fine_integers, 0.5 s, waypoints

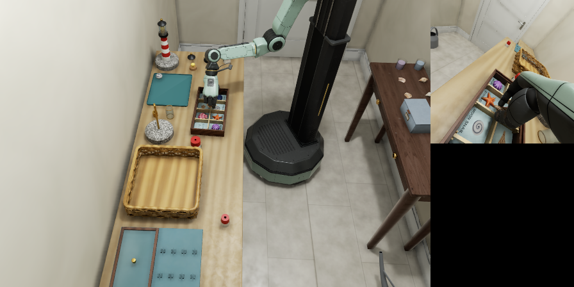R 589 102 81, 0 0 -100, 43 90 0, 3, tips 19 40 149, 21 72 151, 8 52 83, -13 49 74. Base. Camera 1041 1440 1522, -20 -59 -79, -94 33 0
58916,10209,8077,6972,30627,25,278,1939,4016,14902,2138,7190,15113,841,5216,8286,-1343,4940,7377,0,0,0

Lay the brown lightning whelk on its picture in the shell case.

59172,9858,8190,8631,30265,405,0,2039,4624,14760,2203,6629,14890,837,5217,8275,-1341,4889,7447,-7,0,-2
